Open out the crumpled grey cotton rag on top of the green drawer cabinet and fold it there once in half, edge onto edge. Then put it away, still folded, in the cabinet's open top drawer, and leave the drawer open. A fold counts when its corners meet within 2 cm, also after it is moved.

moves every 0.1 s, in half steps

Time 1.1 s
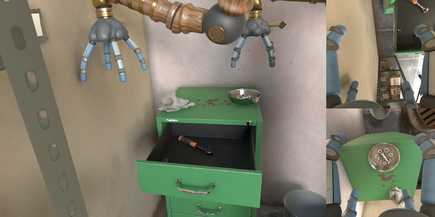C522 R599561523500600500408500460195t500390679i609500679m500609679r391500679e694499478 L455546461500600500592500540195t500610679i610500679m500390679r390500679e543511417

R500498497 L501498498i499500500m500501500r501500500
R487498497t500506500i494500500m500494500r506500500 L508498499t500494500i494500500m500506500r506500500
R464498496t500512500i489500500m500489500r511500500 L519498503t500488500i488500500m500512500r512500500e516496508
R443498497t500511500i489500500m500489500r511500500 L529498503t500489500i489500500m500512500r512500500e528496513
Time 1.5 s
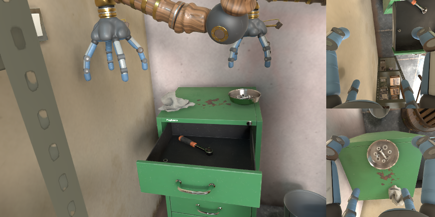C522 R594561523500600500408500460182t500399679i601500679m500601679r399500679e690498480 L458545462500600500592500540181t500601679i600500679m500400679r400500679e544511417

R429498498t500509500i489500500m500489500r511500500 L536498507t500491500i489500500m500511500r511500500e534496513
R423498496t500506500i489500500m500489500r511500500 L539498506t500494500i489500500m500511500r511500500e534496513
R420496496502502501500t500505500i489500500m500489500r511500500 L539496506t500495500i489500500m500511500r511500500e534494513
R420496496t500505500i489500500m500489500r511500500 L540496505t500494500i489500500m500511500r511500500e532494511
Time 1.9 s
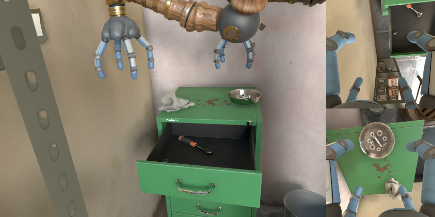C522 R576561523500600499408500461160t500408679i588500679m500588679r412500679e675495484 L466545464500600500592500540160t500592679i587500679m500413679r413500679e553511419

R421496494t500507500i489500500m500489500r511500500 L540496508t500493500i489500500m500511500r511500500e534494510
R423496496t500508500i489500500m500489500r511500500 L540496508t500492500i489500500m500511500r511500500e532494511
R423496496t500508500i489500500m500489500r511500500 L540496508t500492500i489500500m500511500r511500500e532494508
R423496496502502501500t500508500i489500500m500489500r511500500 L540496508t500491500i488500500m500512500r512500500e530494507
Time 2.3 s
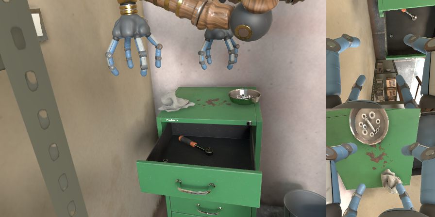C522 R559561522501600499408500461138t500417679i575500679m500575679r425500679e659490487 L475545466500600500592500540137t500582679i574500679m500426679r426500679e561511420

R422496497t500509500i489500500m500489500r511500500 L540496508t500491500i488500500m500512500r512500500e530494507
R420498496t500509500i488500500m500488500r512500500 L540498505t500491500i488500500m500512500r512500500e530494507
R423496496t500509500i488500500m500488500r512500500 L540496505t500491500i488500500m500512500r512500500e529494506
R426496495t500509500i488500500m500488500r512500500 L539496506t500490500i488500500m500512500r512500500e527494505
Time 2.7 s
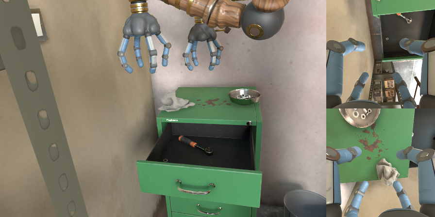C522 R543560522501600499408500462116t500427679i563500679m500563679r437500679e641484487 L483544468500600500592500540114t500572679i562500679m500439679r439500679e569511420

R430496496t500511500i487500500m500487500r513500500 L538498508t500488500i487500500m500512500r512500500e526494503
R443496497t500512500i487500500m500487500r513500500 L532498506t500488500i487500500m500513500r513500500e522492505
R460496498t500512500i487500500m500487500r513500500 L522496502t500488500i487500500m500513500r513500500e518490510
R480498499t500513500i487500500m500487500r513500500 L513498500t500487500i487500500m500513500r513500500e511490512
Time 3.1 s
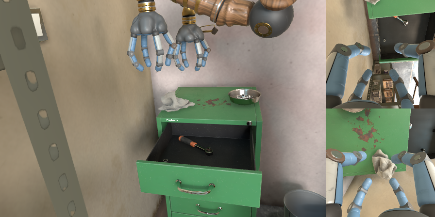C522 R529560522501600499408500462083t500443679i546500679m500546679r454500679e626478485 L489544469500600500592500540081t500556679i545500679m500455679r455500679e574510420

Rt500513499i487500499m500487499r513500499 L507498501t500487500i487500500m500513500r513500500
R504496498502502501500t500513499i487500499m500487499r513500499 Lt500487500i487500500m500513500r513500500
Rt500513500i487500500m500487500r513500500 Lt500487499i492500499m500508499r508500499
Rt500512500i488500500m500488500r512500500 Lt500487499i493500499m500507499r507500499
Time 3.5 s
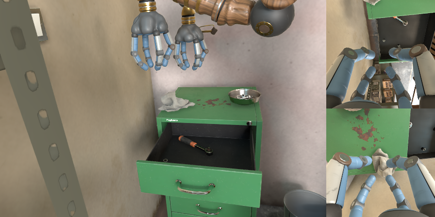C522 R529560522500600500407500462051t500460679i530500679m500531679r469500679e626478484 L490544469500600500592500540051t500539679i532500679m500468679r468500679e575509420

Rt500512500i495500500m500495500r505500500 Lt500487500
Rt500512500i495500500m500495500r505500500 L503498497t500498499i493500498m500507498r507500498
R504498498t500506500i498500499m500498499r502500499 L504496495t500489494i479500490m500521490r521500490
Rt500506497i485500494m500485494r515500494 Lt500497500i500500501m500500501r500500501
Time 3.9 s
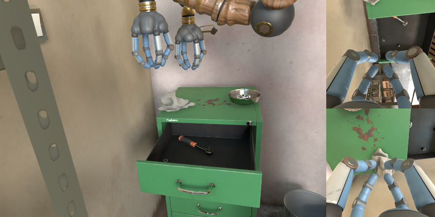C522 R529560522500600500407500462033t500472679i524500679m500524679r476500679e626478484 L490544469500600500592500540026t500527676i518500674m500482674r482500674e575509420

Rt500502500i499500500m500499500r501500500 Lt500491498i493500497m500507497r507500497
R503496497t500504499i496500498m500496498r504500498 Lt500487495i486500492m500514492r513500492
Rt500511495i488500493m500488493r512500493 Lt500502502i507500503m500493503r493500503
R503500497t500501501i504500502m500504502r496500502 L501500498
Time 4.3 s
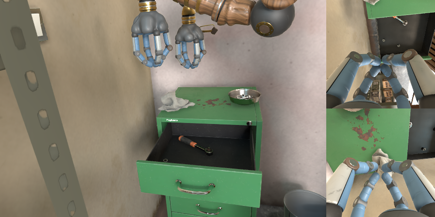C522 R529560522500600500407500462013t500480675i514500674m500514674r486500674e626478485 L490544469500600500592500540019t500522676i517500674m500483674r483500674e575509420

R503508497t500501500i499500500m500499500r501500500e491504498 L501508498e498506506
R503520497t500504498i494500497m500494497r506500497e491518498 L501520498e498520506
R503532500t500498501i506500502m500506502r494500502e491532498 L501532498e496532505
R503544500i508500504r492500504e490538497 L501544498e497538503
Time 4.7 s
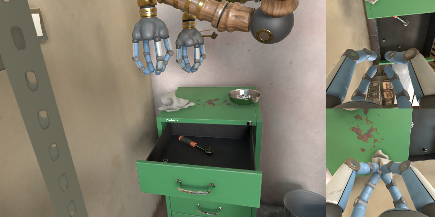C522 R529566522500600500407500462017t500480676i516500675m500516675r484500675e626483484 L490550469500600500592500540035t500528679i527500679m500473679r473500679e575514420

R501550498m500510505e491540495 L503550497e498542499
R503544497e493538496 L503544497e499540502
R503538497e493538496 L503540497e497538503
R503536497t500500501e491536498 L504538498e496536505
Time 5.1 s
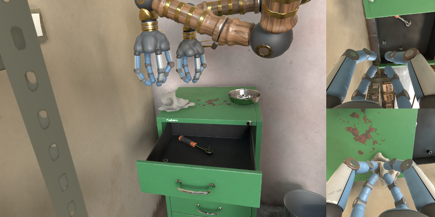C522 R529575522500600500407500462028t500476678i523500679m500523679r477500679e626492484 L490559469500600500592500540035t500528679i527500679m500472679r472500679e575524419

R503536497e491536498 L503536500e498536506
R501538498e491536498 L501538498e498536506
R501538498e491536498 L501538498e496538505
R501536498e493536499 L501536498e496538505
